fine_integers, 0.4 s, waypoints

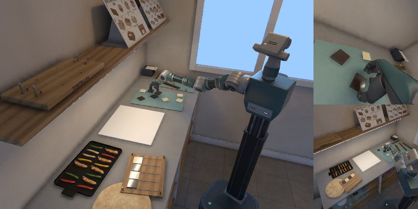R -5 -874 50, 1 1 -100, -11 -99 -1, 62, tips 15 8 124, 24 86 125, 6 86 125, -10 40 66, -21 39 59. Base. Camera 1265 270 1009, -64 -56 -53, -67 74 3
-520,-87379,5019,-31259,1652,-134,6232,1472,827,12403,2368,8556,12544,625,8563,12535,-1018,3995,6568,-2108,3869,5938,0,0,0

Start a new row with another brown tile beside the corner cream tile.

-448,-87347,2122,-31347,1629,-110,6266,1457,838,12404,2342,8580,12541,633,8580,12532,-1022,3998,6528,-2074,3871,5935,3,1,-3
